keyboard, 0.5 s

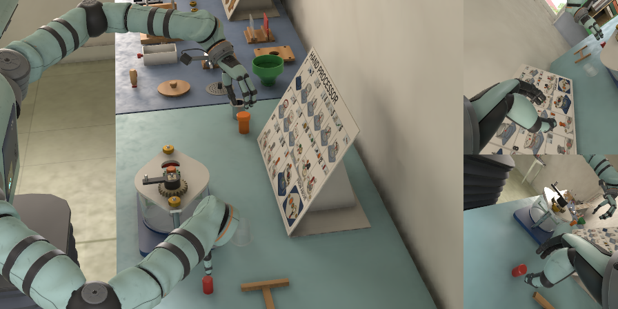R -90 1000 1144, 0 100 0, -15 0 99, 41, tips 13 12 105, 20 66 105, 6 66 105. L -11 877 1572, 17 97 -19, -65 26 72, 38, tips 13 -14 104, 20 -64 105, 5 -65 105. Base. Camera 1082, -2 55 84, 100 4 0

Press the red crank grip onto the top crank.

R> a1 f46 s1 L> x1
